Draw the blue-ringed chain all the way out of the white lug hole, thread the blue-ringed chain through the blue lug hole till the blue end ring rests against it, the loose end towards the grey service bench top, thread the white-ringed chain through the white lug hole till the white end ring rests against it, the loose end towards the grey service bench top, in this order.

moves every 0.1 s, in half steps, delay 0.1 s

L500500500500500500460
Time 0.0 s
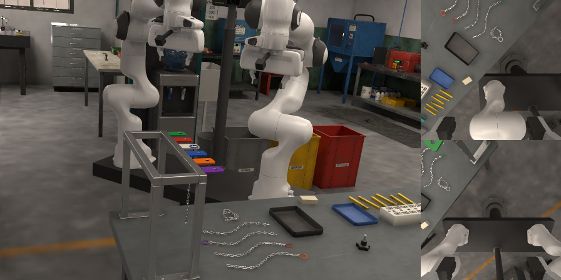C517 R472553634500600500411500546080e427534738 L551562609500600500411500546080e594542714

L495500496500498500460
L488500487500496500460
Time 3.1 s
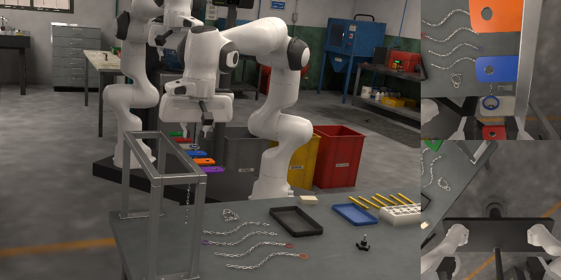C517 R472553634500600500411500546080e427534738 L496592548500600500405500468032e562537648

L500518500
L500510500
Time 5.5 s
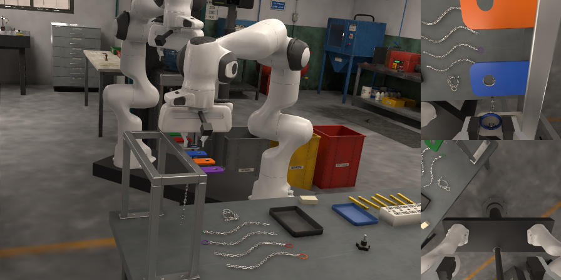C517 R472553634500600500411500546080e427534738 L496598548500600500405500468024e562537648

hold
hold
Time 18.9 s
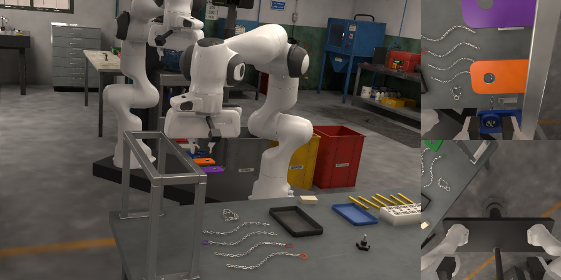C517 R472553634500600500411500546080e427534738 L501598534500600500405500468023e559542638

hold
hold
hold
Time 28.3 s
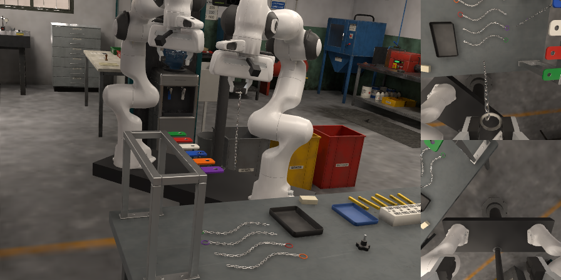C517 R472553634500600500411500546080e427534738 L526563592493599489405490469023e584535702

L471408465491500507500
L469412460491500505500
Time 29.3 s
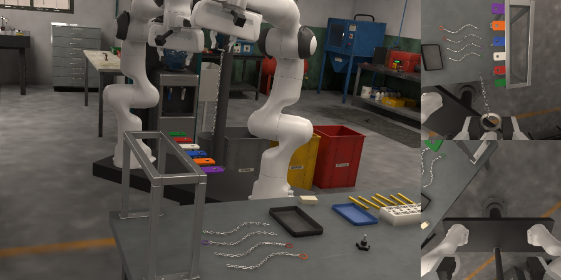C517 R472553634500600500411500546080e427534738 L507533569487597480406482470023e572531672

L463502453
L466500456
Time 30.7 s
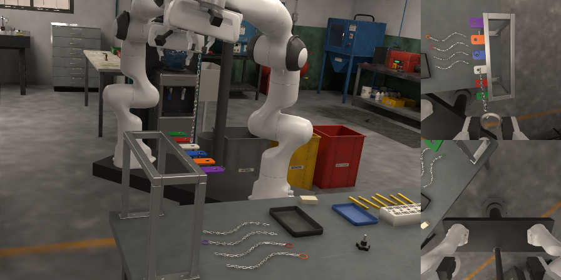C517 R472553634500600500411500546080e427534738 L493533551487597480406481471023e560538648

hold
hold
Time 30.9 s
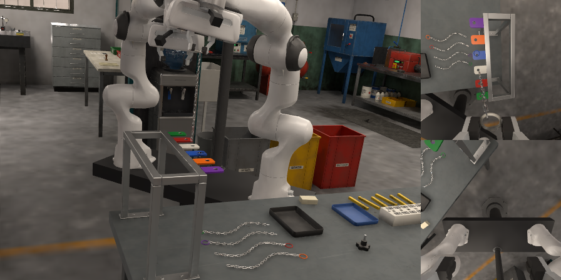C517 R472553634500600500411500546080e427534738 L493533551487597480406481471023e560538648

hold
hold
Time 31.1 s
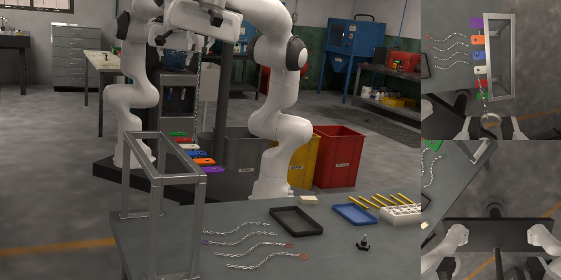C517 R472553634500600500411500546080e427534738 L493533551487597480406481471023e560538648

hold
hold
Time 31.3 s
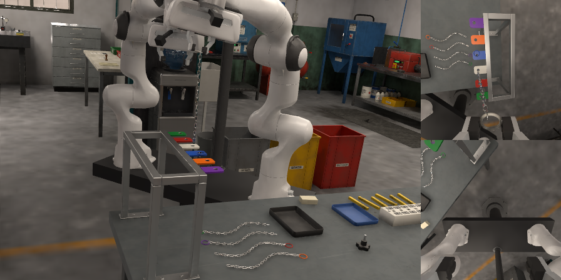C517 R472553634500600500411500546080e427534738 L493533551487597480406481470023e560538648

hold
hold
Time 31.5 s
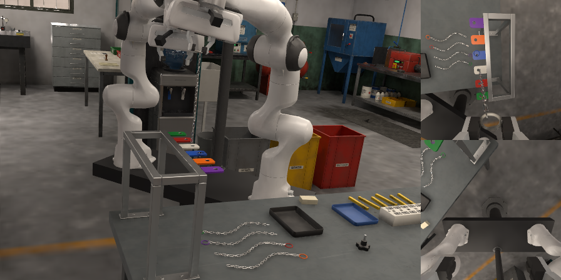C517 R472553634500600500411500546080e427534738 L493533551487597480406481471023e560538648

hold
hold
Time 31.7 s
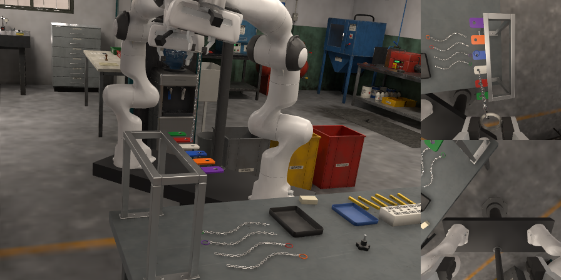C517 R472553634500600500411500546080e427534738 L493533551487597480406481471023e560538648

hold
hold
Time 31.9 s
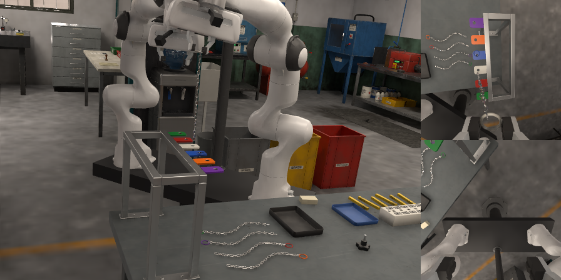C517 R472553634500600500411500546080e427534738 L493533551487597480406481471023e560538648

hold
hold
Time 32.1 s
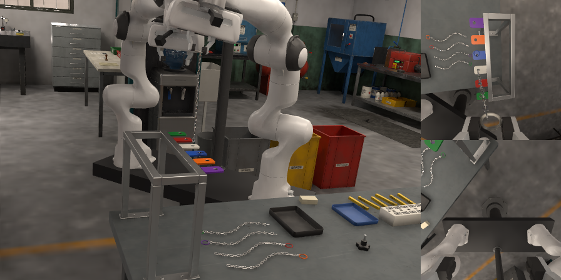C517 R472553634500600500411500546080e427534738 L493533551487597480406481471023e560538648

hold
hold
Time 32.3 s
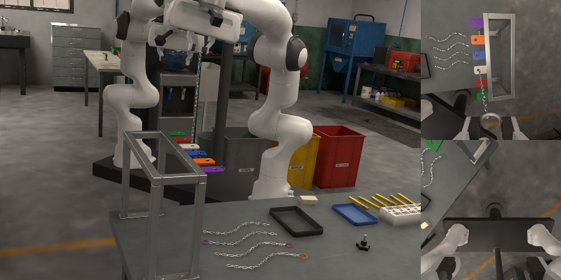C517 R472553634500600500411500546080e427534738 L493533551487597480406481471023e560538648

hold
hold
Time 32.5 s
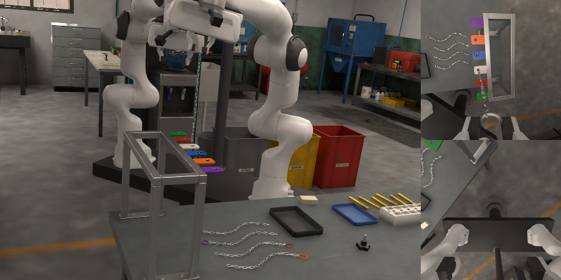C517 R472553634500600500411500546080e427534738 L493533551487597480406481471023e560538648

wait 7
L500502500
L500506500
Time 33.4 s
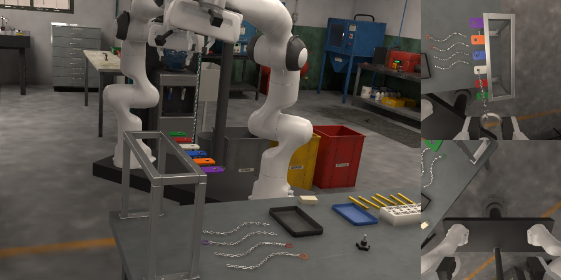C517 R472553634500600500411500546080e427534738 L493533551487597480406481471023e560538648

L500512500
L502518501
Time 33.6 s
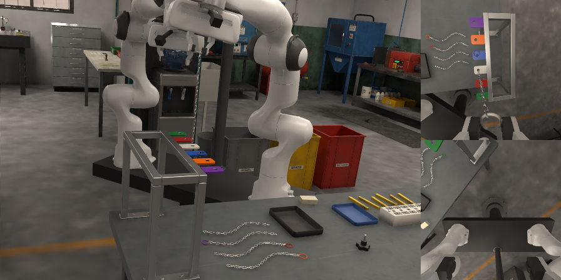C517 R472553634500600500411500546080e427534738 L493534551487597480406482471023e560538648

L501520503
L500520500
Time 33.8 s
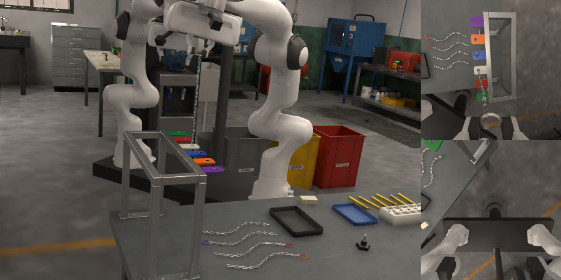C517 R472553634500600500411500546080e427534738 L493536551487597480406482470023e561537650

L500520500
L500520500
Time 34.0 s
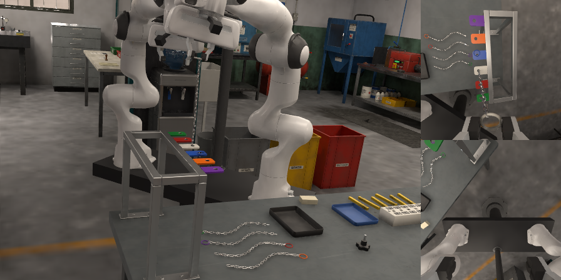C517 R472553634500600500411500546080e427534738 L493538551487597480406482471023e562536651

L500514500
L500508500
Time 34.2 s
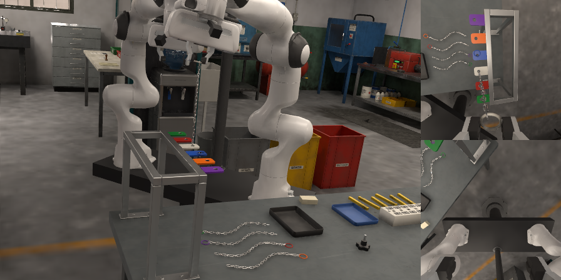C517 R472553634500600500411500546080e427534738 L493541551487597480406482470023e563536652

hold
hold
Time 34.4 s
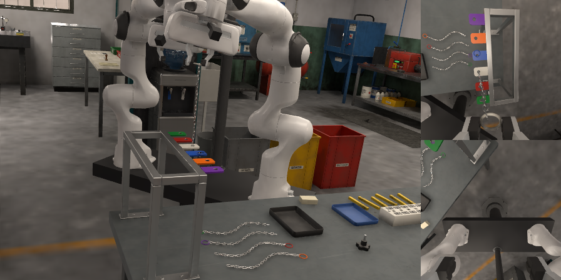C517 R472553634500600500411500546080e427534738 L493542551487597480406482470023e563535653

hold
hold
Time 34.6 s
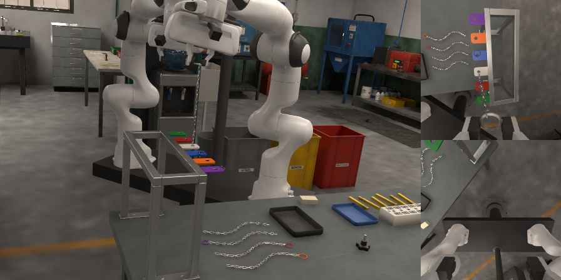C517 R472553634500600500411500546080e427534738 L493542551487597480406481470023e563535653

L498512499
L498526499503500499500
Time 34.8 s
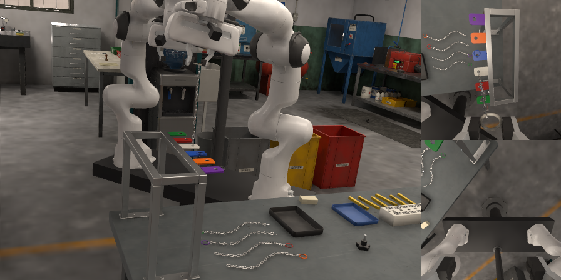C517 R472553634500600500411500546080e427534738 L493542551487597480406481470023e563535653

L500546500505500498500
L500566500506500496500
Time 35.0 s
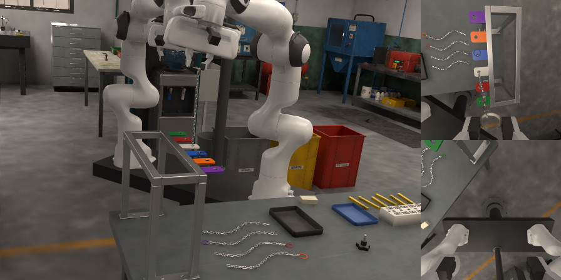C517 R472553634500600500411500546080e427534738 L493546551488597481406482470023e563535653

L500584500509500495500
L500594500509500493500
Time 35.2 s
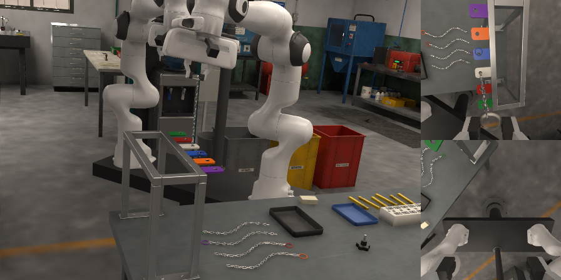C517 R472553634500600500411500546080e427534738 L493554551489598484406485470023e564535655

L502598501510500491500
L499596502509500493500
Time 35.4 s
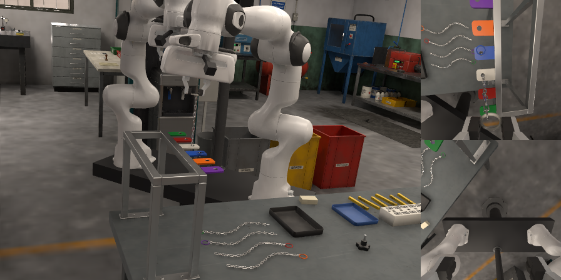C517 R472553634500600500411500546080e427534738 L493565551492599488405489469023e564535655

L500596500511500494500
L500596500511500494500
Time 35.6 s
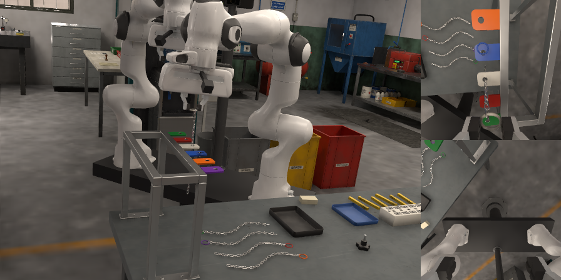C517 R472553634500600500411500546080e427534738 L493576552495600492405493469023e564535654

L500588500509500495500
L500574500506500496500
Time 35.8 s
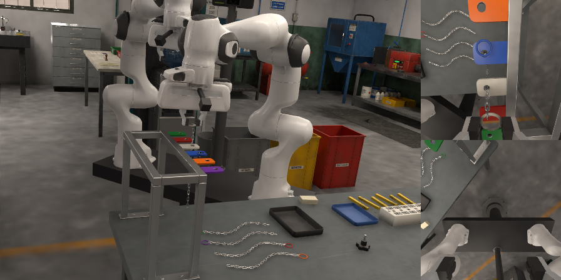C517 R472553634500600500411500546080e427534738 L493586551497600496405496469023e563535653

L502554501505500498500
L500538500503500497500
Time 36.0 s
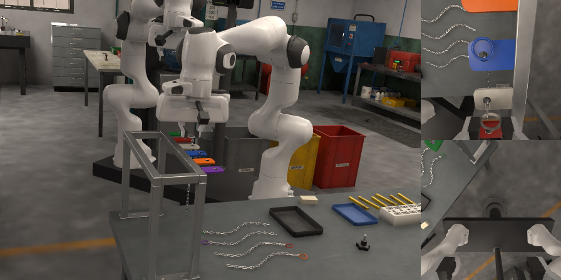C517 R472553634500600500411500546080e427534738 L493594552499600499405499469023e562536651

L500520500
L500508500
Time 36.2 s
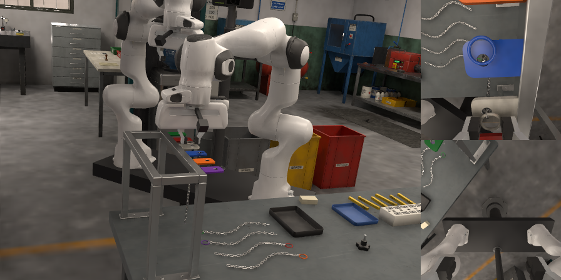C517 R472553634500600500411500546080e427534738 L493597551500600500405500469023e562536650

hold
hold
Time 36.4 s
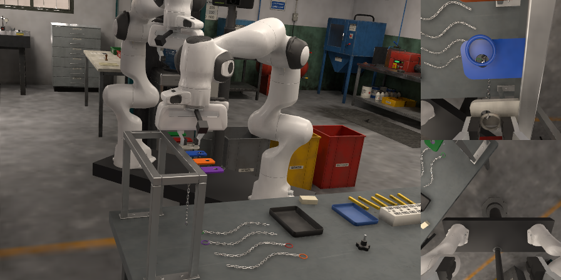C517 R472553634500600500411500546080e427534738 L493598551500600499405500469023e562537650

hold
L500500500
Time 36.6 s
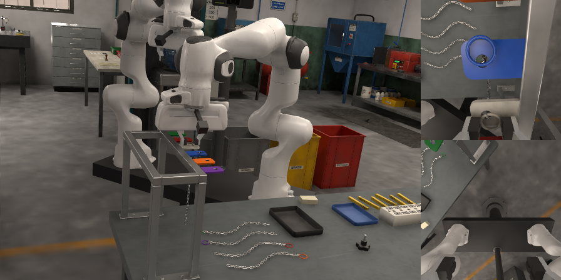C517 R472553634500600500411500546080e427534738 L493598551500600499405500469023e562536650

hold
L500500500500500500510
L500500500500500500509
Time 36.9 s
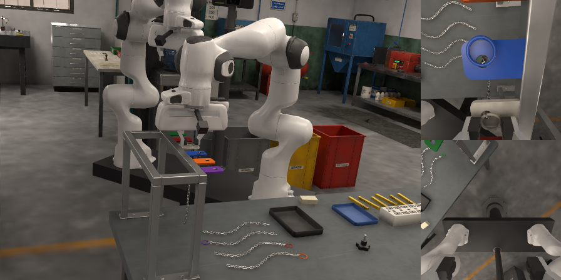C517 R472553634500600500411500546080e427534738 L493598551500600499405500469023e562536650

hold
hold
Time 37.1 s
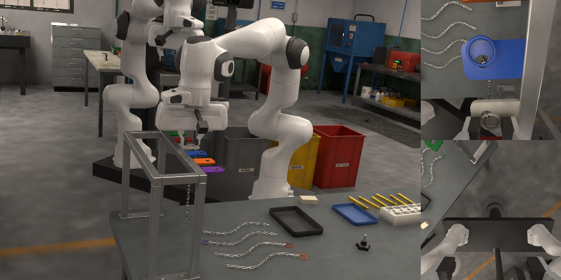C517 R472553634500600500411500546080e427534738 L493598551500600499405500469023e562536650

hold
hold
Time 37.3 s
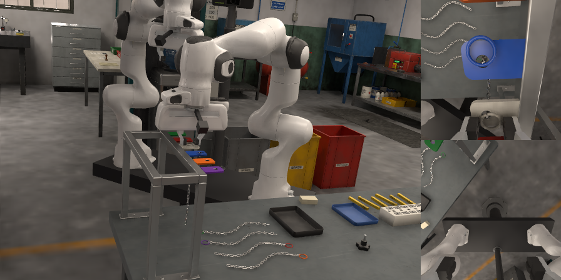C517 R472553634500600500411500546080e427534738 L493598551500600499405500469032e562536650

L500498500
L500488500
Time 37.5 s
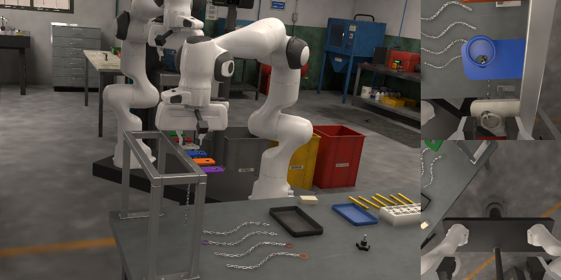C517 R472553634500600500411500546080e427534738 L493598551500600499405500469032e562536650

L501472503
L505450509
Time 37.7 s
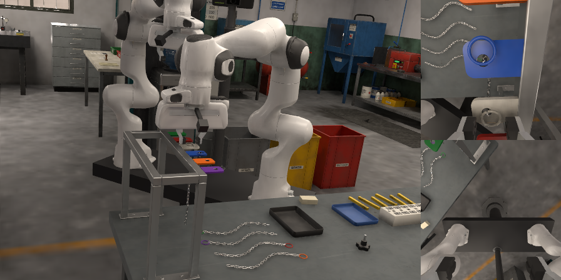C517 R472553634500600500411500546080e427534738 L493596551500600499405500469032e562536650

L509434514
L516428524
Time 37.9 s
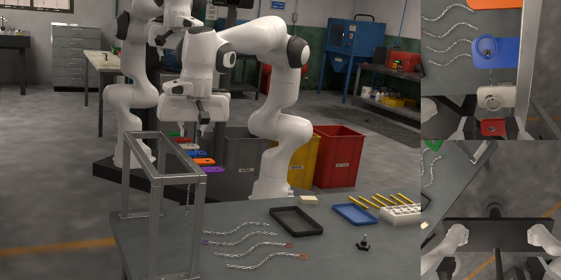C517 R472553634500600500411500546080e427534738 L494590553500600499405500469032e562536651

L521436530
L518452526
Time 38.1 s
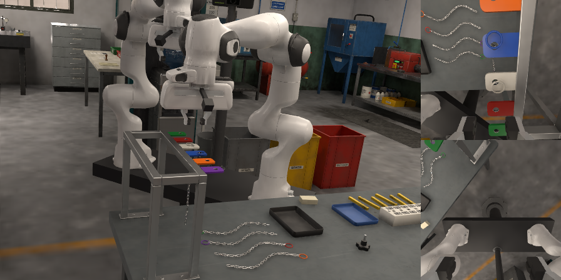C517 R472553634500600500411500546080e427534738 L496582556500600499405499469032e563535654

L511474515
L504492506
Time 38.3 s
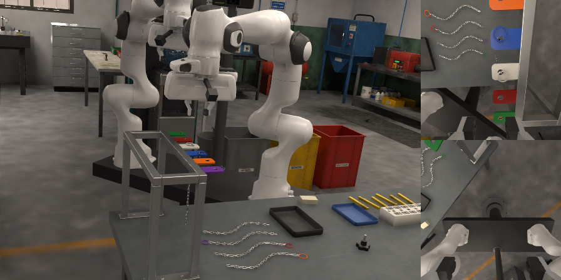C517 R472553634500600500411500546080e427534738 L497577558500600499405499469032e565534657

hold
hold
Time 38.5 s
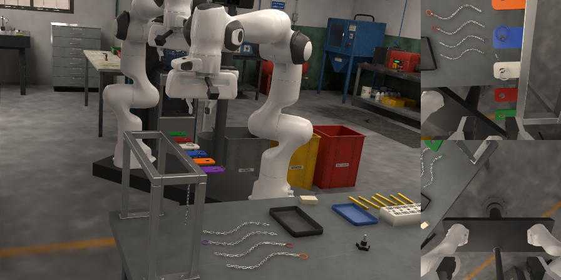C517 R472553634500600500411500546080e427534738 L498577559500600499405500469032e565534658

hold
L500500500
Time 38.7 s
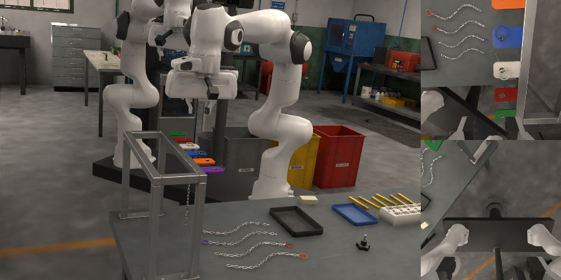C517 R472553634500600500411500546080e427534738 L498577559500600499405500469032e565534658

hold
hold
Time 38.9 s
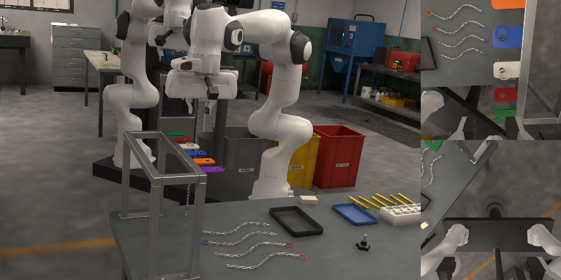C517 R472553634500600500411500546080e427534738 L498577559500600499405500469032e565534658

hold
hold
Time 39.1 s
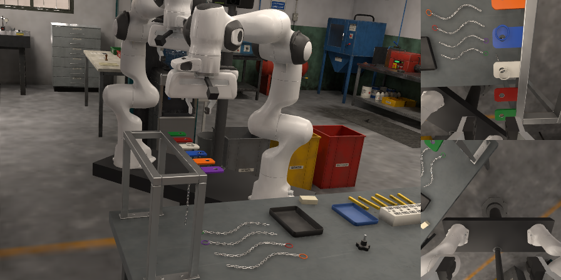C517 R472553634500600500411500546080e427534738 L498577559500600499405500469032e565534658

done
